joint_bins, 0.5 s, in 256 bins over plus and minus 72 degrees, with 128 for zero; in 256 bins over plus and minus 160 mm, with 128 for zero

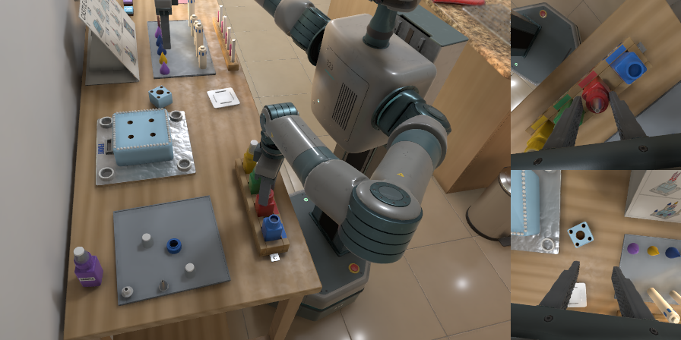R joints 124 79 -104 112 -77 105 -130, 458 -498 1067, 0 0 -100, -26 -96 0, 56. L joints 112 34 -106 138 100 -75 -127, 398 125 960, 0 0 -100, 73 69 0, 47. Torso joints 658. Base. Camera 768 632 1767, -35 -55 -75, -89 45 9

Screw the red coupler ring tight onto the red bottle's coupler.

128 128 128 128 128 128 128 112 134 126 121 128 128 134 228 93 129 128 128 128
